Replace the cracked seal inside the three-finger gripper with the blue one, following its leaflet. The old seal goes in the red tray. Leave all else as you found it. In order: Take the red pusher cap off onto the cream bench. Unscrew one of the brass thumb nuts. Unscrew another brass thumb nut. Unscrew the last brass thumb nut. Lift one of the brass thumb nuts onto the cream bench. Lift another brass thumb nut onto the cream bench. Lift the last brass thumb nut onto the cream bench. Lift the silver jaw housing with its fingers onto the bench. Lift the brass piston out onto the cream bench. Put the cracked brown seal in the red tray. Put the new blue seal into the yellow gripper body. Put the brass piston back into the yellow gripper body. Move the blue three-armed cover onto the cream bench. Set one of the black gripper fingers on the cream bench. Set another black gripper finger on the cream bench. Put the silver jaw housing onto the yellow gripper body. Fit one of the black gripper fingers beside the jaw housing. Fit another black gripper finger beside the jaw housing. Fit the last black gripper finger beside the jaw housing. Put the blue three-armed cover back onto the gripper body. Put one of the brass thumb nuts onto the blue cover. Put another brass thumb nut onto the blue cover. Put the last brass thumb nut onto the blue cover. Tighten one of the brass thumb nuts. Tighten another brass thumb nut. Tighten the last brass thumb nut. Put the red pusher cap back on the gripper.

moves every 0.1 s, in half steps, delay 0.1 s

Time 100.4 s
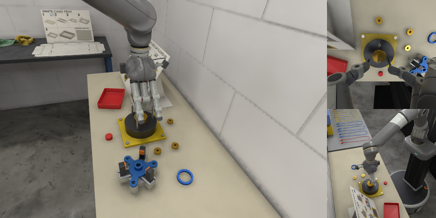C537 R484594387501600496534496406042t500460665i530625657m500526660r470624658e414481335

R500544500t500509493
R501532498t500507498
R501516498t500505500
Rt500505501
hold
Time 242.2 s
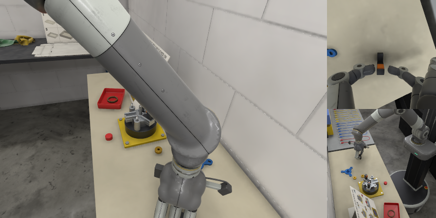C537 R514619303499600495471495404031t500472658i530625657m500526660r470624657e441486317

Rt500505500m500495500
hold
Rm500495500
Rt500503500m500495500
Rt500503500m500495500
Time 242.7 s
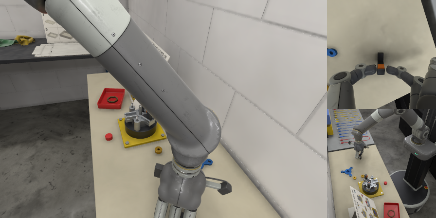C537 R514619303499600495471495404021t500476658i530625657m500521660r470624657e441486317

Rt500503500m500495500
Rt500504500m500495500
Rt500501499m500497499
Rt500504496i500497503m500492495r500497502
Rt500508494i500493506m500486491r500493506
Rt500510494i500492507m500484490r500493506
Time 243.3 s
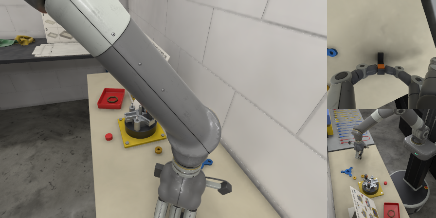C537 R514619303499600495472495404014t500479658i530623658m500516660r470622659e441486317

Rt500510495i500492506m500484492r500492506
Ri500492506r500492506
Ri500492506r500492506
Ri500492505r500492505
Ri500493504r500492505
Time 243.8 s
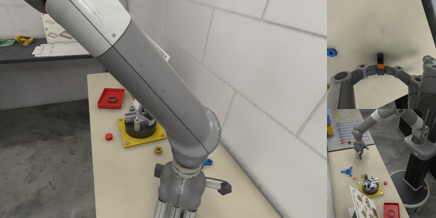C537 R514619303499600495471495404012t500479657i530611668m500515659r470611668e441486317

hold
R500490500i500494503r500493504
R500476500i500493504
R499460502
R495446508500498500500i500495502r500497501
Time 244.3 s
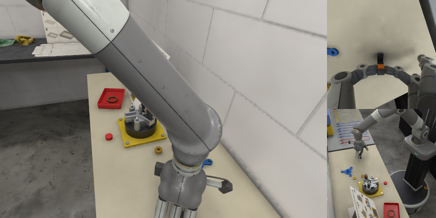C537 R514616303499600495471495404012t500479657i530600674m500515659r470600674e438484316

R487442525500492500500
R475450546500488500500i500498501r500498501
R468458562499484502500i500498501m500484491r500496501
R465464570499482502500
R463464573500482500500
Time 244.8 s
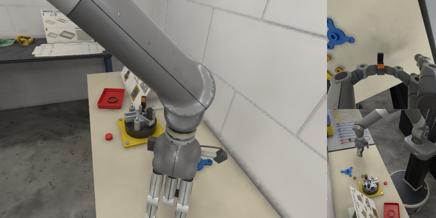C537 R508602315499600495482495402012t500479657i530596676m500515659r470595676e426477317

R461464572500482500500
R462464571499482502500
R464464572499482502500
R463466573499482502500
R460470574500482500500
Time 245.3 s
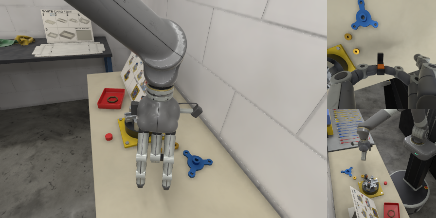C537 R498592335501600494499494400012t500479657i530595676m500515659r470594676e415472318

R461476577500482500500
R460486579499482502500
R460494579499482502500
R460498579500484500500
R460498579500484500500
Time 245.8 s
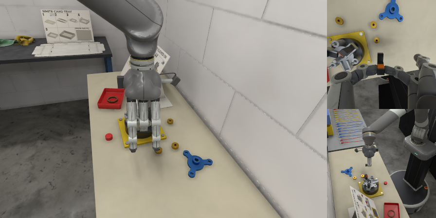C537 R486588357501600493517493402012t500479657i530595676m500515659r470594676e409471321

R460498579502484501500
R460498579502484501500
R462498575500484500500
R466508561500486500500
R478520543500490500500
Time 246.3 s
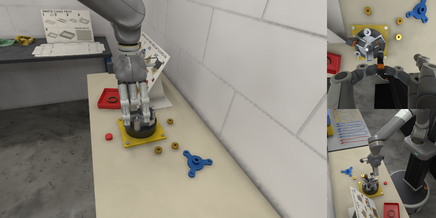C537 R475588378502600493532493405012t500479657i530595676m500515659r470594676e405474328

R488528523
R495530511
R499520502
R501508498
hold
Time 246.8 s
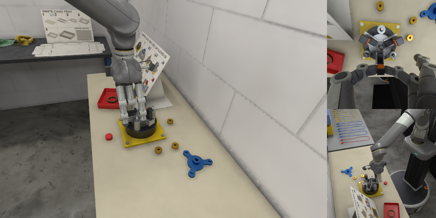C537 R473595383502600493534493406012t500479657i530595676m500515659r470594676e406477332

hold
hold
R500500500
R500502500
R500506500
R500508500
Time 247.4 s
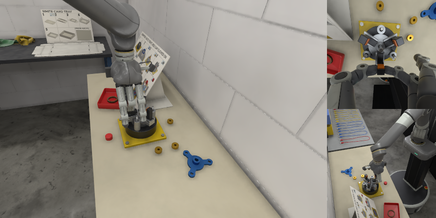C537 R473595383503600493534493406012t500479657i530595676m500515659r470594676e406477332

R500508500
R500508500
R499508497
R499508497
R500508500
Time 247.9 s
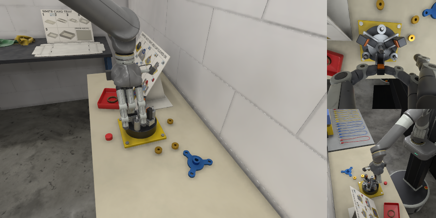C537 R473598383502600493534493406012t500479657i530595676m500515659r470594676e407478333

R500508500
hold
hold
hold
R500500500t500505498m500491496
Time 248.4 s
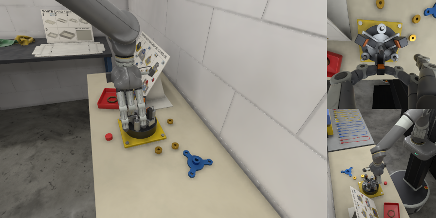C537 R473599383503600493534493406012t500479657i530595676m500515659r470594676e407478334

Rt500499500m500499500
Rt500498500m500501500
Rt500497500m500502500
Rt500497499m500503499
Rt500493501i500508496m500509500r500509496
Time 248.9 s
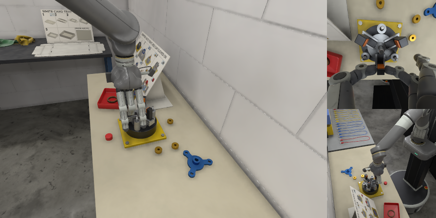C537 R473599383503600493534493406018t500476657i530595676m500517660r470594676e407478334

Rt500494500i500517491m500509500r500519490
Rt500497500i500522486
Rr500516489
Ri500513490r500513490
Rr500511492
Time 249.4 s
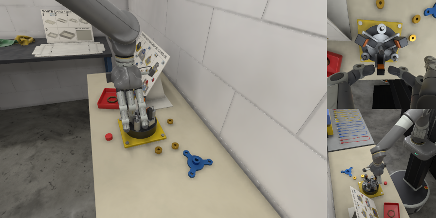C537 R473599383503600493534493406031t500472657i530619662m500526660r470617663e407478334

Ri500506495
Rr500503498
hold
hold
R500488500
R501474498r500501499
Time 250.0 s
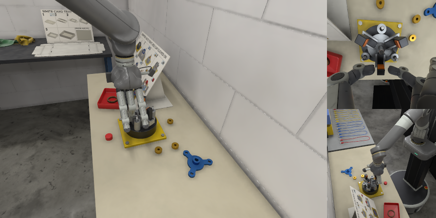C537 R473599383502600493534493406032t500472657i530624657m500526660r470624658e407478333

R504460498t500500501
R509454494501500498500
R524462484502502497500
R542476475502504494500t500499500m500501500
R561488463501508491500
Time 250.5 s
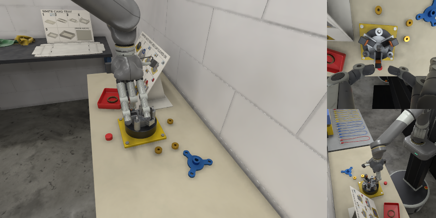C537 R477589380505600495533493406032t500471658i530625657m500526660r470623658e406475329

R573494456503510488500m500501500
R579496451504508486500t500499500m500501500
R577496449503508488500t500499500m500501500
R576502451503510488500
R576512451503510488500
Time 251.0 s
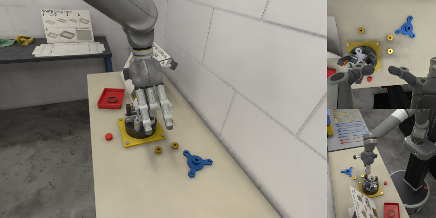C537 R498587368515599496525493403034t500470658i530625657m500528660r470623658e412475326

R573526452503508488500
R571538452503506488500t500499500m500501500e536514499
R567544455503508488500e540518500
R567544455503508488500
R565546454502506489500
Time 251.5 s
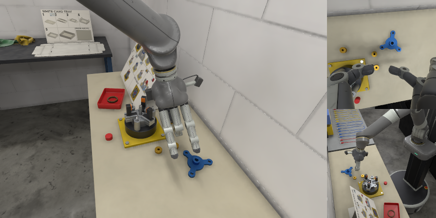C537 R518597355525597497516493402036t500470658i530625657m500529660r470623658e422480327

R563548457504506490500
R550554470503504492500
R535558482502502494500
R522552495
R512538500
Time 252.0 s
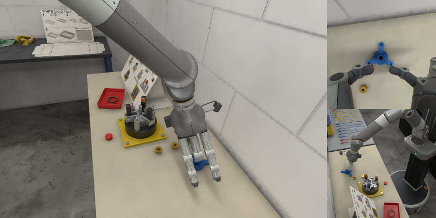C537 R532611346531595498512494401036t500469658i530625657m500529660r470623658e434488329

R503520502
R499506502
hold
hold
R509516501503500499500
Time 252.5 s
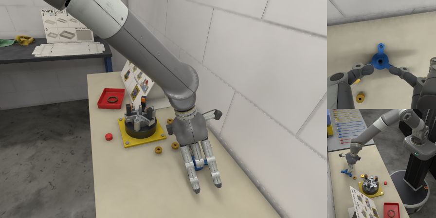C537 R533615346531595498512494401036t500469658i530625657m500529660r470623658e435490329

R516530501
R517538499
R512536500503500499500
R504528500
R501516498
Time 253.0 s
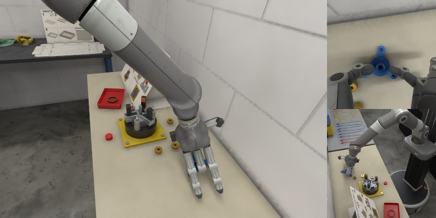C537 R537623346531595500512496401036t500469658i530625657m500529660r470623658e441495330

R500508500
R500502500
hold
Rt500504500m500496500
Rt500505500m500495500
Rt500505500m500495500
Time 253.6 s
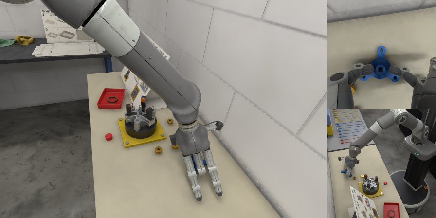C537 R537625346532595500512496401033t500471658i530625657m500527660r470623658e441496330

Rm500495500
Rt500498500m500495500
Rt500497500m500495500
Rt500499500m500499500
Rt500503498i500497503m500496497r500499500
